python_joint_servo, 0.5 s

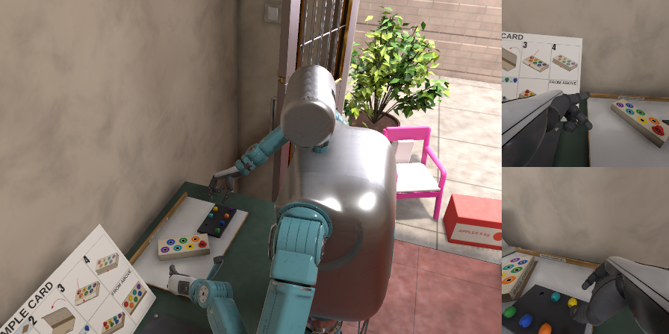R joints 49 73 -86 97 -7 4 126, 450 -308 63, 5 64 -77, 100 -8 0, 21, tips 15 22 124, 15 72 125, 6 44 74. L joints 4 48 -39 128 3 -41 95, 392 122 104, 17 -68 -71, -97 -24 0, 0, tips 52 -87 90, 16 -55 126, 6 -44 74. Torso joints 318. Base. Camera -14 894 1117, 22 -79 -58, -96 -28 1
right.servo_j([0.850, 1.277, -1.492, 1.689, -0.115, 0.071, 2.195])
right.gripper.move(0.021)
right.move_thumb(0.015, 0.022, 0.124)
right.move_index(0.015, 0.072, 0.125)
right.move_middle(0.006, 0.044, 0.074)
left.servo_j([0.062, 0.834, -0.684, 2.237, 0.057, -0.723, 1.665])
left.gripper.move(0.000)
left.move_thumb(0.052, -0.087, 0.090)
left.move_index(0.016, -0.055, 0.126)
left.move_middle(0.006, -0.044, 0.074)
torso.move(0.318)
base.move(0.000, 0.000, 0.000)

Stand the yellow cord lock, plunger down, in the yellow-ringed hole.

right.servo_j([0.784, 1.234, -1.436, 1.666, -0.112, 0.049, 2.169])
right.gripper.move(0.014)
right.move_thumb(0.015, 0.026, 0.124)
right.move_index(0.015, 0.068, 0.125)
left.move_thumb(0.031, -0.045, 0.080)
left.move_index(0.011, -0.052, 0.126)
left.move_middle(0.006, -0.044, 0.075)
